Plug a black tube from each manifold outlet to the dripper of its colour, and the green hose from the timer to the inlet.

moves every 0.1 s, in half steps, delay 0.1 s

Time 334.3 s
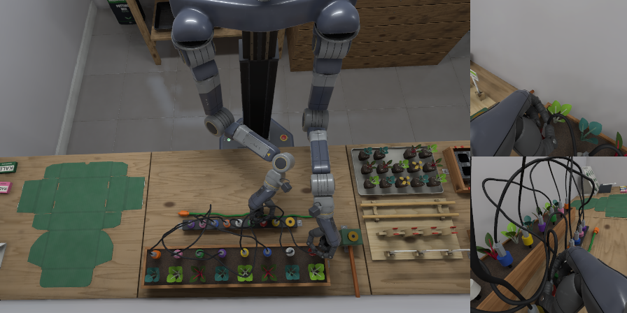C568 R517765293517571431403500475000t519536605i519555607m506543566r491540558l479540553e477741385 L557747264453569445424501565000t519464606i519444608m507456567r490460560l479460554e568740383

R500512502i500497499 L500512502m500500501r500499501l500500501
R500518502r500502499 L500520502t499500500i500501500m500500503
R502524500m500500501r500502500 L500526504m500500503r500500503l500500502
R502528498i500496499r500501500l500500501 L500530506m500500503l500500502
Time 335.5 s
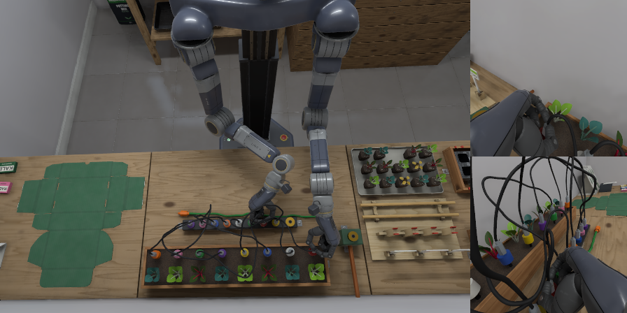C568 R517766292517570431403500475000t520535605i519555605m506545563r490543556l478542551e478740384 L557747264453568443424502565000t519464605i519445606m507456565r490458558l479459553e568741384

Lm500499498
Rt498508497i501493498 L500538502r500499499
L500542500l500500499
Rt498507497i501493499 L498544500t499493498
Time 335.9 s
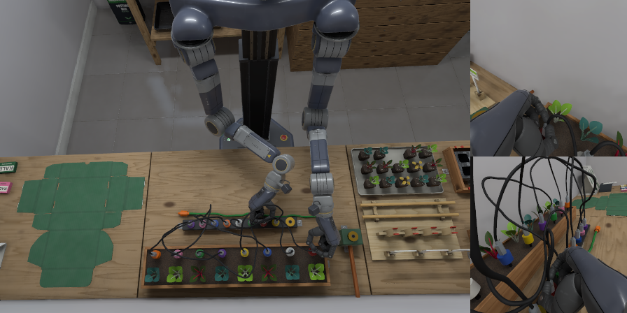C568 R517766292517570431403500475000t520535605i519555605m506545563r490543556l478542551e478740384 L557747264453568443424503565000t519464605i519445606m507455563r490457556l478458551e568741384

L498544500i501507499
L498540500t499493498i501507498
L500538504
hold
Ri501494499
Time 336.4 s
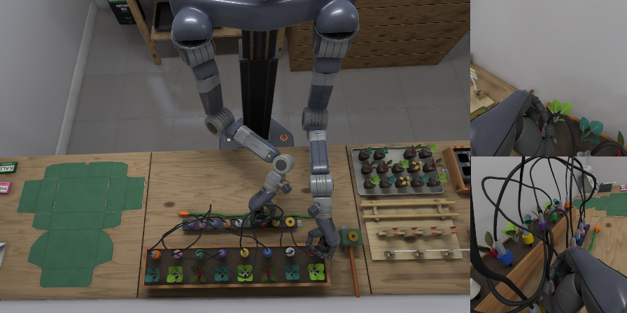C568 R517766292517570431403500475000t520535605i519555606m506545563r490543556l478542551e478740384 L557748264453568443424502565000t520464605i519445606m507455563r490457556l478458551e568741384

Lt499494498i501506498
R502518500t498504501i500496502m500499501 L500526504t499496499i501504499m500500501l500500501e508502504
R500504500t497491512i497510514m500499505r500499502l501498502 L498506502t498502501i499496501m500501505r500501504
R500498500t497473518i496527519m500499506r500499505l500499504 L498496502t497511502i498488502m499499507r500504506l501502504
Rt497469515i496538516m500498506r500498506l501498505 Lt497513502i497485502m499501509r500502505l501503507
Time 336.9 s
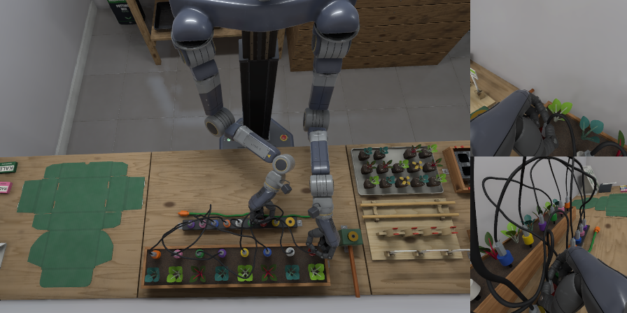C568 R517765292517571431403500475003t519532612i518556612m506544566r490543557l478540552e478741384 L557748264454570445424501565000t519464605i519443606m507456566r490458558l478458552e569741383

R498510502t499473507i498537508m500499507r500499504 Lt498513502i498487501l501502506
Rt500481502i499525500m500500506l500500502 L498496504t499506500i499494500m500501504r500500502
R496492502t501476501i500522498r500500502l500500502 L498488504t500502500r500500502l500500502
R498476502t498473499i499522496 L498476502r500500502
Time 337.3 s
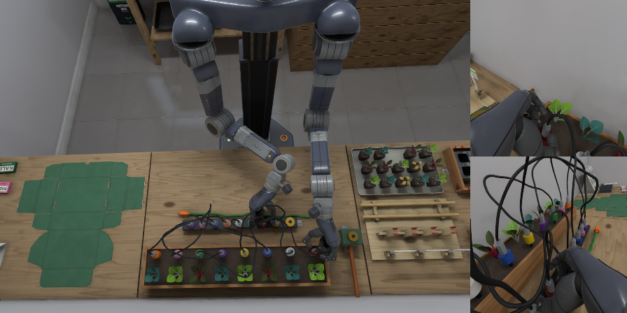C568 R517765292517571432403499475036t516515625i516589627m506543574r490541563l478540557e477741385 L557747264453570445424500565020t517478607i517429608m506457574r490460563l478461558e569740383

R498454512t499471497i499518495r500500502 L502458506t500499500i500501500m500500501r500500502
R496428528t500470495i500517495r500500502l501500502 L510442514r500500502
R487432558500498500500t501472494 L524440534
R475452584500496500500t502485496r500499501 L541456560500502498500
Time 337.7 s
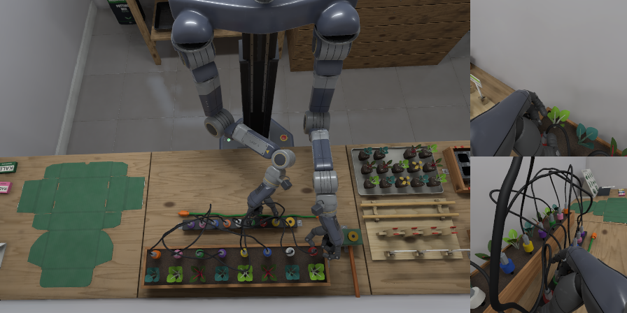C568 R516756295518571432403500475067t514491623i515604623m506544574r490541565l479539559e477741385 L558738265453570445424500565019t517477607i517429608m506457574r490460565l478461559e569740382

R457476595504494502500t501507502i500501500r500499501 L547476579502506496500
R443490591508490504500t500514504i499498501 L539492584506508494500
R437498573512486508500t500514503i500491503 L527504572510512488500
R439504549518482516500i500489502 L515512548512514480500
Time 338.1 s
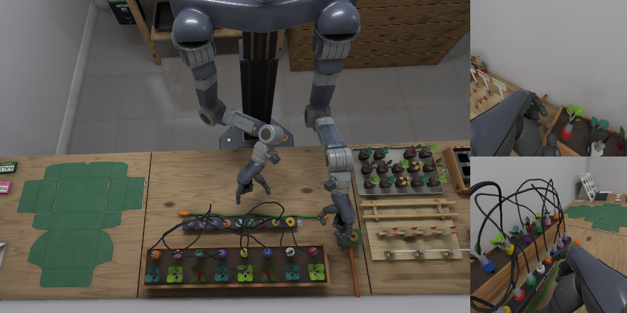C568 R505751317521576438406499467062t515496624i515603624m506544574r490540566l479539559e467747404 L568734284455574451428502569019t517477607i517429608m506457574r490460566l478461559e572744392

R444504527520480520500 L508516530512516474500
R448504513522480522500i500496501 L506516520514516472500
R452504507522480524500 L504514514514514472500
R454502505522480524500 L502514512512514472500
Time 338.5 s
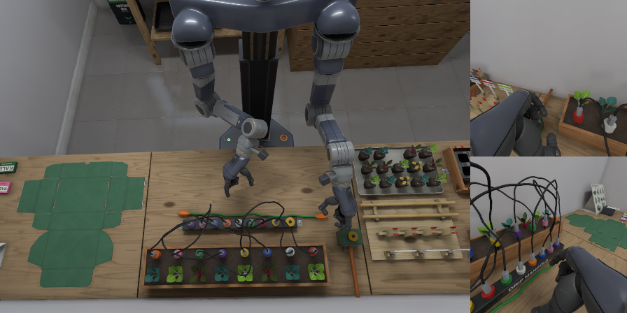C568 R494752321517586452412491453055t515499624i515595625m506544574r490540566l479539559e464748410 L570738289464585462436508577019t517477607i517429608m506457574r490460566l478461559e573744393

R456502503522480522500i500499500 L502514512512514472500
R458502501522480524500 L502512512512514472500
R458504499522480524500 L502512510512514472500
R460502498520482524500 L502514510512514472500
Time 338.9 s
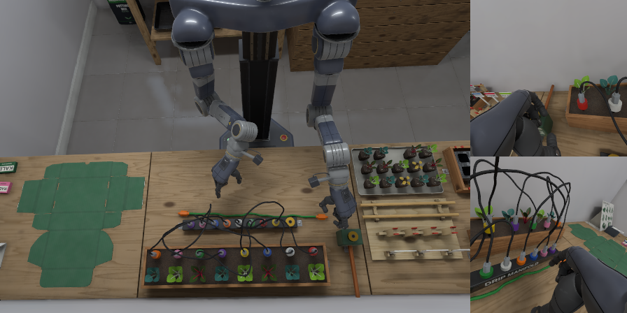C568 R483753322505596471424485437054t515499624i515594626m506544574r490540566l479539559e464748411 L571741292483595475448513584019t517477607i517429608m506457574r490460566l478461559e573743390

R460502498520482524500 L500516508512514472500
R460504498522480524500 L500514508512514472500
R460504496522480524500 L500514508512514472500
R460504496520480524500 L500514508512514470500
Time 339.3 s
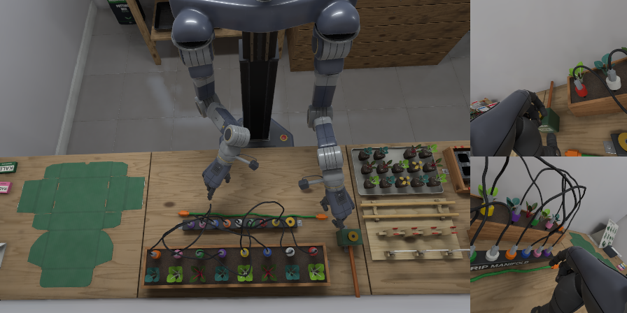C568 R475754321492599485435483425054t515499624i515594626m506544574r490540566l479539559e464748410 L572745293499599484459514590019t517477607i517429608m506457574r490460566l478461559e574743389

R460504498520480524500 L500514508510514470500
R460506496520480524500 L500514508510514472500
R460506496520480524500 L500516508512514472500
R460504494520482524500 L500516508512514472500
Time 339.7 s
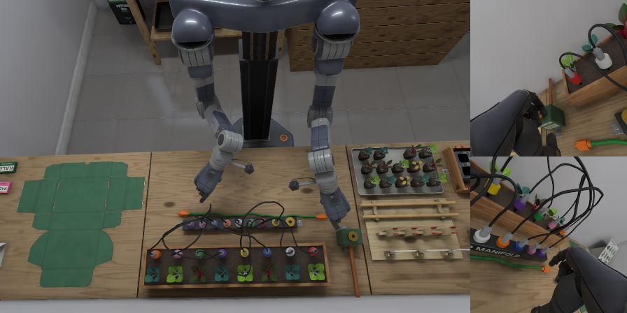C568 R466755320475597498451485414054t515499624i515594626m506544574r490540566l479539559e464747408 L573748295520598492472514595019t517477607i517429608m506457574r490460566l478461559e574743389

R460506494520480524500 L500516508512514472500
R460506494520480524500 L500518508512514472500
R460508494520480524500 L500516508512514472500
R460506490518480526500 L500516508512514472500
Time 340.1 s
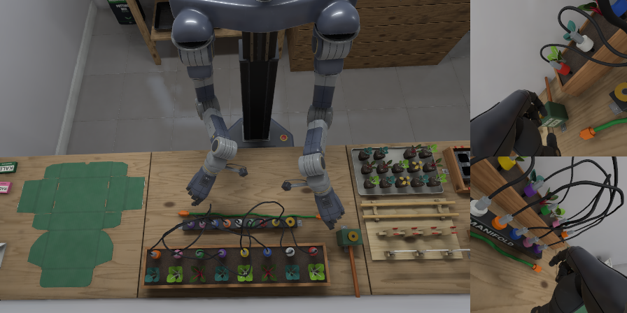C568 R455757319455589508468493405054t515499624i515594626m506544574r490540566l479539559e464747406 L574752296542591498486508599019t517477607i517429608m506457574r490460566l478461559e574743389

R460508488518480526500 L500516506510514472500
R460508488518480524500 L500518506510514472500
R460510486518480524500 L500518508512514472500
R462510484516480524500 L500516508510512474500
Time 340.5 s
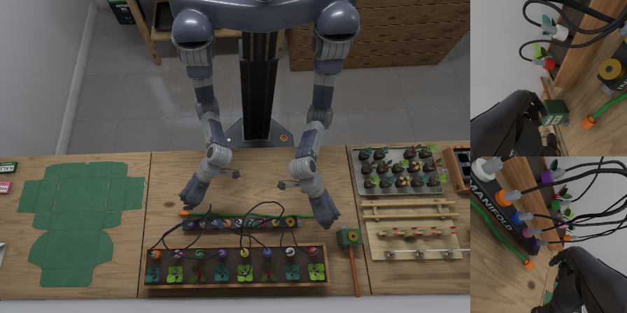C568 R445758315438577512484502401054t515499624i515594626m506544574r490540566l479539559e464747405 L575756297561579500498501600019t517477607i517429608m506457574r490460566l478461559e574743390

R468508484512482520500 L502514506508510478500
R474506486508486516500 L502512506508510480500
R484504492504492510500 L502510506508508484500
R494500498 L500504504504504492500
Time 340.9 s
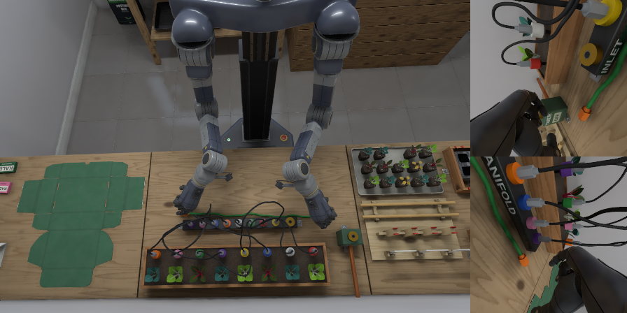C568 R439760312428569510493508401054t515499624i515594626m506544574r490540566l479539559e463747404 L575758298571570501504495600019t517477607i517429608m506457574r490460566l478461559e574743390

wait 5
R502498502 L502500502
hold
L502498502
hold
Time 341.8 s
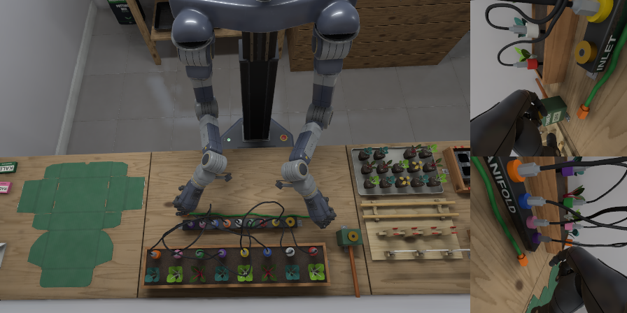C568 R439760312427568510494508400054t515499624i515594626m506544574r490540566l479539559e463747404 L576759298573568501505494600019t517477607i517429608m506457574r490460566l478461559e574743391

hold
R506520500496494500500
R510542500492490502500
R508558500490492502500
R508562500492492500500
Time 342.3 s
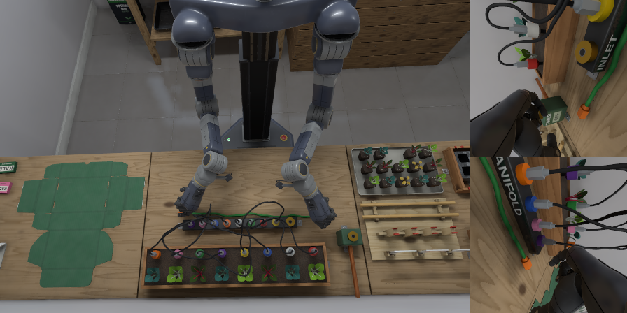C568 R440766311427568504498504400054t515499624i515594626m506544574r490540566l479539559e464748410 L576758298573568501505494600019t517477607i517429608m506457574r490460566l478461559e574743390

R506556502
R502540504498498500500
R500522514498500500500
R500506526
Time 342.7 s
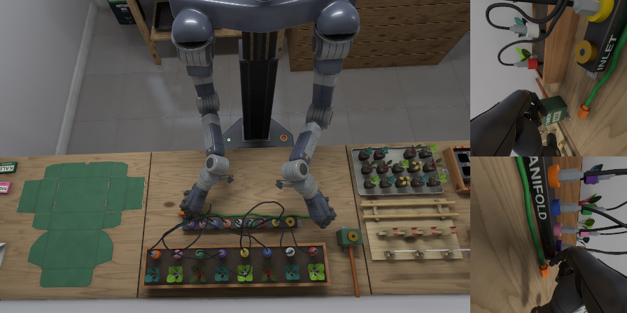C568 R441777311427568500501501400054t515499624i515594626m506544574r490540566l479539559e464748415 L576758298573568501505494600019t517477607i517429608m506457574r490460566l478461559e574743390

R500500532
R500500534
R500500534 L500500502
R500500534
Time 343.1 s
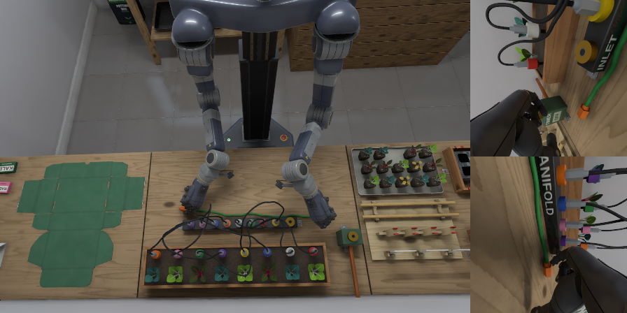C568 R441777318427568500501501400055t515499624i515594625m506544574r490540566l479539559e465747422 L576758298573568501505494600019t517477607i517429608m506457574r490460566l478461559e574743390

R500500534
R500500530
R500500518
hold
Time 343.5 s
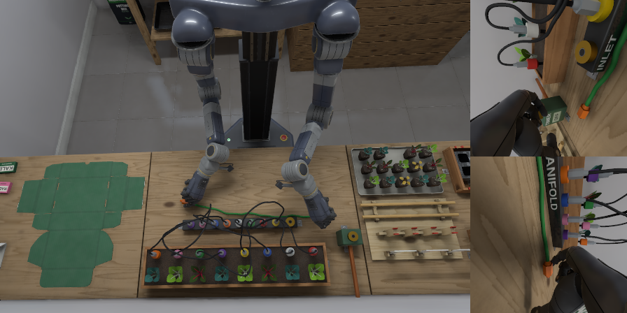C568 R441777324427568500501501400055t515499624i515595625m506544574r490540566l479539559e466746428 L576759298573568501505494600019t517477607i517429608m506457574r490460566l478461559e574743390

Ri500499500
hold
R500498502t500504500i500496500
R500492502t500508496i500489490
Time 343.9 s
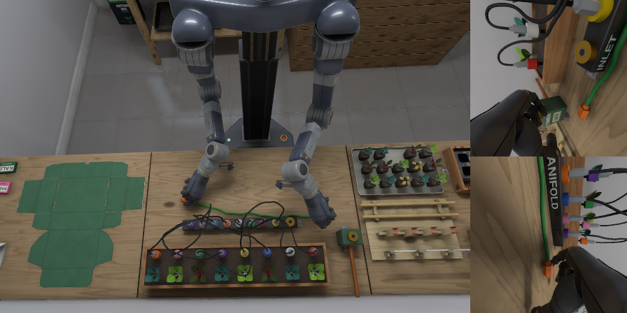C568 R441777324427568500501501400054t515500624i515594625m506544574r490540566l479539559e466746427 L576759298573568501505494600019t517477607i517429608m506457574r490460566l478461559e574743390

R500486502t500511489i500488486
R500480502t500512483i501489483
R500476500t501509486i502491490
R500474496500502500500t501511492i501491496
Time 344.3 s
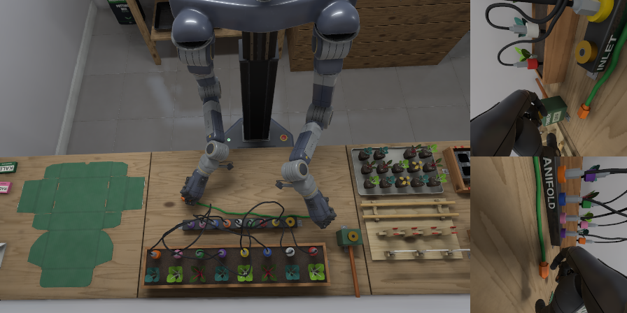C568 R441775325427568500501501400035t516512615i515580612m506544574r490540566l479539559e466747427 L576759298573568501505494600019t517477607i517429608m506457574r490460566l478461559e574743390

R498472492502506500500t500507498i501495498m500500499r500500499l500500499
R496472486504508500500t500500499i500498500m500500499r499500500l500499500
R494476480504510500500t500502499i500499500m499500500l500500501
R494482480504512498500i500499501m500500501r500500501l500500501
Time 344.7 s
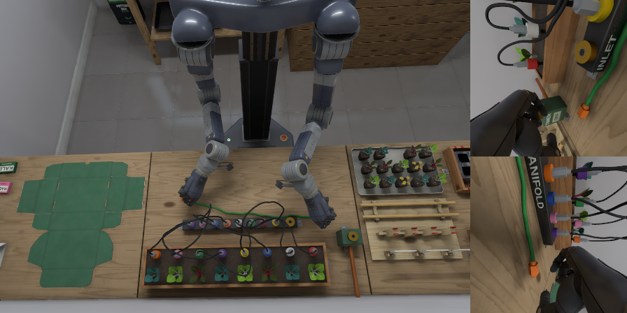C568 R440769322427568503497502400022t516521607i517572607m506544574r490540566l479539559e465747422 L576759298573568501505494600019t517477607i517429608m506457574r490460566l478461559e574743390

R494484482504512498500
R494486484504510500500t500507498i501491497m500500499r500500499l500500499
R494488484502508500500t500501500i500499500m500500499r500500499
R496488488502508500500t500499501i500502501
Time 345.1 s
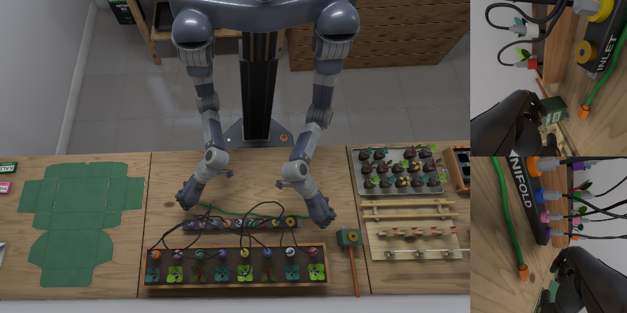C568 R439766318428568512489506401018t517524606i517569607m506544574r490540566l478539560e464748412 L576759298573568501505494600019t517477607i517429608m506457574r490460566l478461559e574743390

R498490490502508500500m500500501r500500501l501500500
R498492492502506500500
R498494494
R498496498
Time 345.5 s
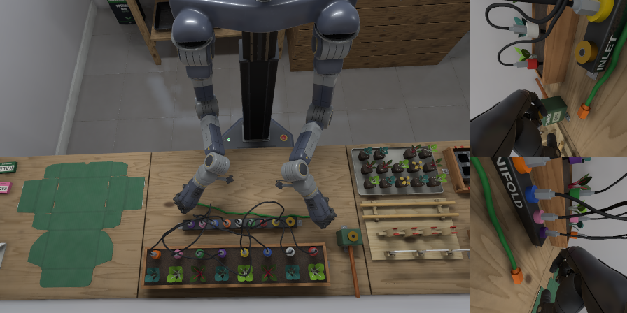C568 R438764316429568517483507402019t516523606i517571608m506544574r490540566l479539559e463747406 L576759298573568501505494600019t517477607i517429608m506457574r490460566l478461559e574743391

hold
R500498502
hold
R500502502500502500500 L500502502
R502512506500508500500 L498518500
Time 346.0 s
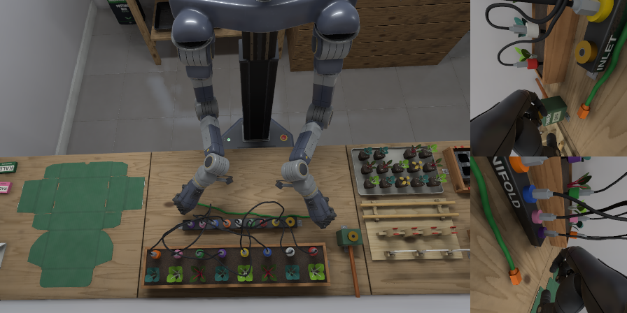C568 R438764315429568518483507402019t516523607i517571608m506544574r490540566l479539559e463747405 L576759298573569501505494600019t517477607i517429608m506457574r490460566l478461559e574743391

R504526510500512500500 L496538500
R506542512500516500500 L494556502498500500500
R506552514500518500500 L494566502498498500500
R506550510500512500500 L496560502
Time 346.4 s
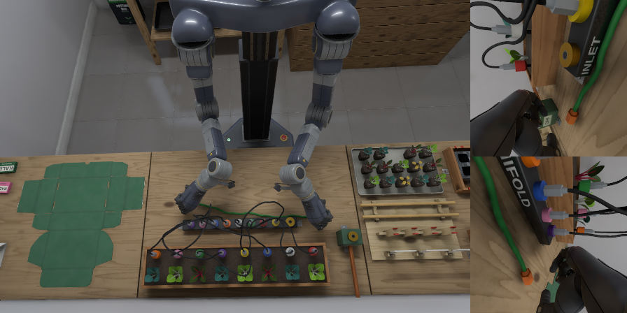C568 R439772318431568526471508404019t516523607i517571608m506544574r490540566l479539559e464747404 L575770298573568501504495600019t517477607i517429608m506457574r490460566l478461559e573744393

R504540506500506500500 L498546500
R502528504 L498532502
R500520502 L498520502
R500514502 L500514502
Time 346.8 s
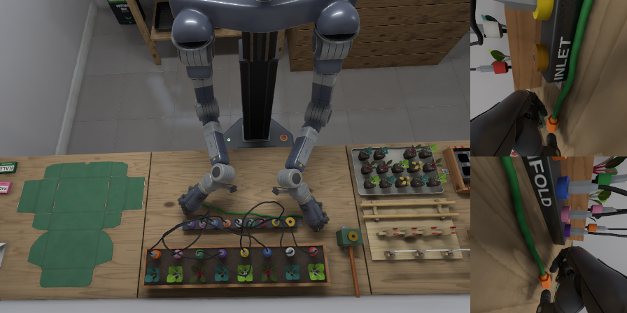C568 R440779318432568528469508405019t516523607i517571608m506544574r490540566l479539559e464747404 L574778298573568501504495600019t517477607i517429608m506457574r490460566l478461559e573744393

R500510502 L500510502
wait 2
R500500502
hold
Rt501504500i500495500 Lt501496500i501504500
Rt501510500i501492500 Lt501491500i501508500
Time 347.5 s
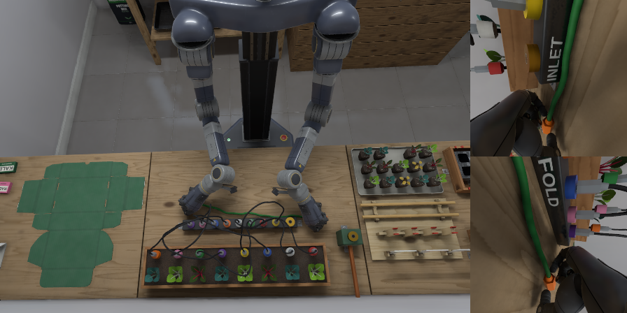C568 R440781318432568528469508405019t516523607i517571608m506544574r490540566l479539559e464747405 L574780298573569501504495600019t517477607i517429608m506457574r490460566l478461559e573744394

R500498502t501507498i501493497m500500499r500500499l500500499 Lt501494498i501506498m500500499r500500499l501500499
Rt500500499i500497500m501500500l500500501 Lt500500499i500503500m501500500r500500501l501500500
Ri500498499 Li500501500
Rt501507497i502489496m500500498r500500498l500500499 Lt501494498i502510496m500500498r500500499l500500499
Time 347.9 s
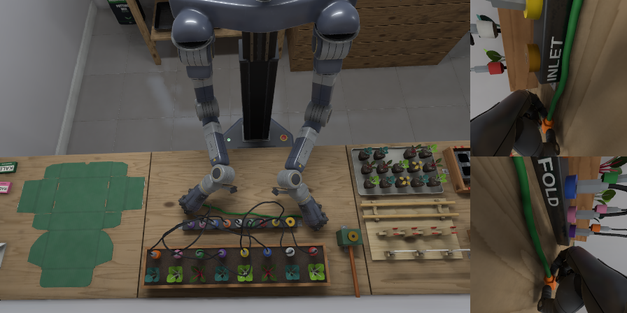C568 R440781318432568528469508405010t517529606i518564607m506543574r490540566l479539559e464747405 L574780298573569501504495600010t517471606i518436607m506457574r490460565l479461559e573744394

Rt502519492i504480489m500500497r500500497l501500497 Lt502482492i504519489m500500497r500500497l500500497
Rt503524488i505478486 Lt503476488i505523485
Ri504480487m500500497r500500497l501500497 Li504520487m500500497r500500497l501500497
Rt502524486i504479487m500500497r500500497 Lt502476486i504521488m500500497r500500497
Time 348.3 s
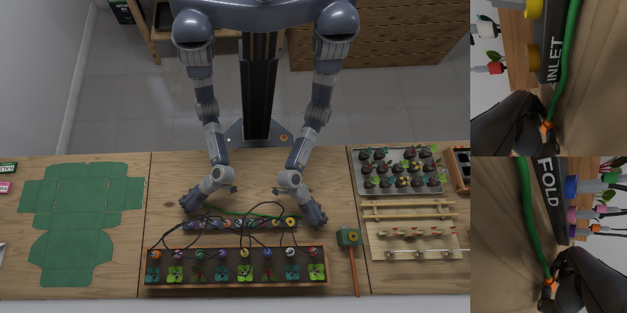C568 R440781318432568528469508405007t518530607i518560606m507543571r490540563l479539557e464747405 L574780298573569501504495600007t519470607i518440606m507457571r490460563l479461557e573744394

Rt502521487i504480488m500500497l500500498 Lt501478487i504520489m500500497l501499498
Rt501519489i503482490m500500497r500500497l500500498 Lt500481488i503518489m500500497r500500497l500499498
Rt501516491i503484491m500500497l500501498 Lt500484490i503516491m500500497l500500498
Rt500513493i502486493m500500497r500501497l500501498 Lt500487492i502513493m500500497r500499497l500500498
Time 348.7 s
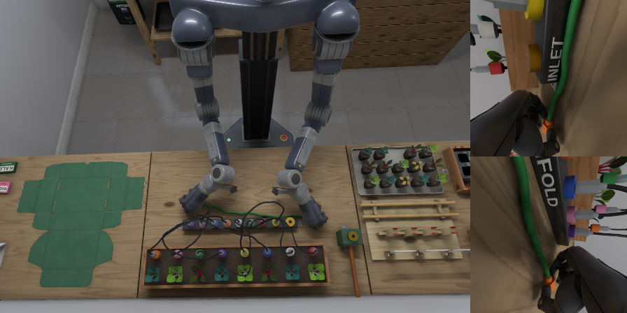C568 R440781318432568528469508405006t518531607i519561608m507544568r490540560l479539555e464747405 L574780298573569501504495600006t519469607i519440608m507457568r490460560l479460554e573744394

Rt500510494i502488494m500500497l500501498 Lt500490493i502511494m500500497l500499498
Rt500508494i502490495l500501498 Lt500492494i502509495
R498498502t500507495i502491496m500501498r500501499 Lt499493495i501508496m500499498r499499498
R498490502t500506496i501492496l500501499 L502490502t499494496i501507497l500499499
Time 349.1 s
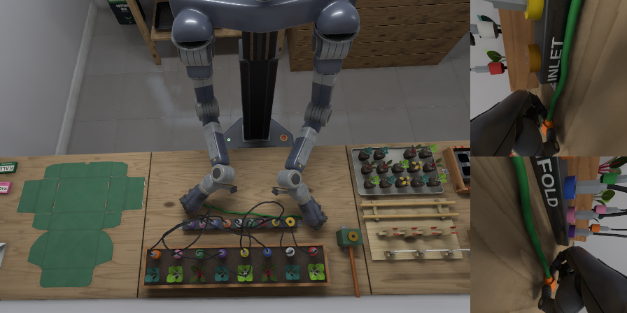C568 R440781318432568528469508405006t518531607i519561608m507544564r490541557l478541552e464747405 L574780298573569501504495600006t518469607i518439608m507457564r490459558l479459552e573744394

R500480502498500498500t500505496m500501499r499501499 L502480502500500502500t499495496m500499499r499499499
R500472502498500494500r499501499 L502472502500500508500r500498499
R500472504498502492500i501493497r500501499 L502472502500500510500
R500482502498502494500t500504497r500502499 L500482502
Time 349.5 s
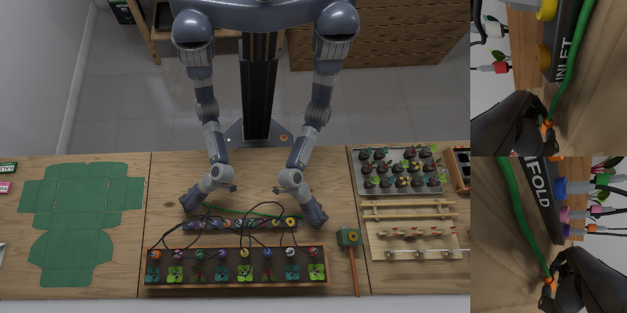C568 R440777318434570527469508405007t518531607i519561608m507545563r490542556l478542551e464747405 L574775298570571501504495600007t518469607i518439608m507455563r490458556l478458551e573744394

R500492500498500498500 L500492502
hold
R500500502
hold
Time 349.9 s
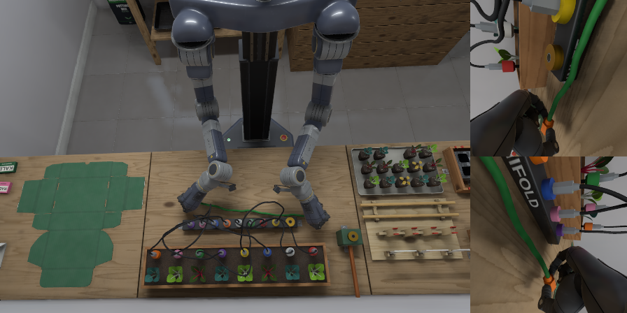C568 R440775318435572527469507405007t518531607i519561608m507545563r490543556l478542551e464747405 L574774298569572501504495600007t518469607i518439608m507455563r490457556l478458551e573744394

hold
hold
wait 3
Rt500509495i501488494m500500501r500499501 Lt500489493i502513493m500500501r500500501l500500501
Rt501516491i503483490l501500501 Lt501483490i504518489
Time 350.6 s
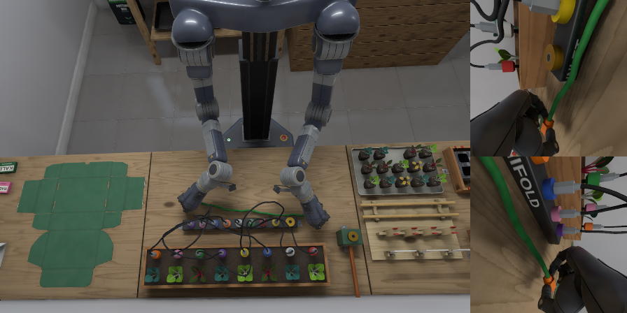C568 R440775318435571527469507405007t518531607i519561608m507545563r490543556l478542551e464747405 L574774298569572501504495600007t518469607i518439608m507455563r490457556l478458551e573744394

Rt501517490i503482489 Lt501482489i504519488
Rt501519489i504480488l501500500 Lt502480488i505521488m500500499r500500499
R500498502500494496500m500500499r500501499l500500499 L500498500500502504500l500500499
R500496502498486492500 L500498500500506508500
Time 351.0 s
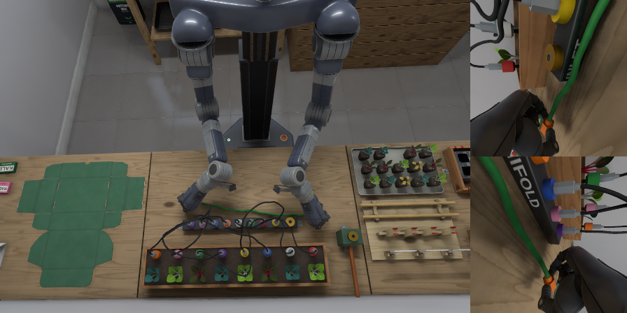C568 R440775318435572526470508405007t518531607i519560608m507545564r490542557l479542552e464747405 L574774298569572501504495600006t518469607i518439608m507455563r490457556l478458552e573744394

R502496504498480488500 L500496502500510512500t501481488i504519488
R502496504498474484500t501517490i503482489 L500494504500512516500t501482489i504518489
R502494502496470480500 L500494502500512518500t501483490i504517490
R502494502496468480500t501516490i503483490 L498494502500514520500t501484490
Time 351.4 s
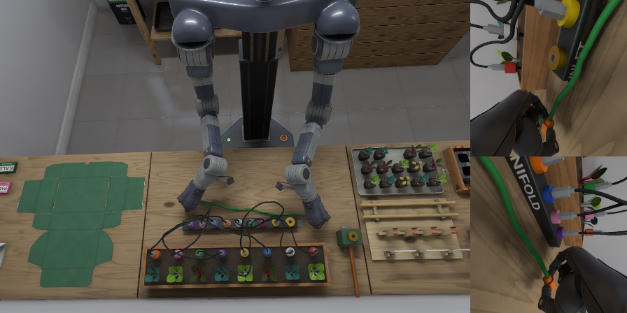C568 R440775318440578515487509401007t518531607i518560609m507545563r490543556l478542551e464748412 L574774298562579496512495599006t518469607i518440609m507455563r490457556l478458551e574745397

R504494502496468480500 L498494502500514522500t501485491i504516491
R504494502496470478500t501515491 L498494502500514522500i503515491
R502494502498472478500i503484491 L498494502502514522500t500486491
R504494500498472476500 L498494502502512524500
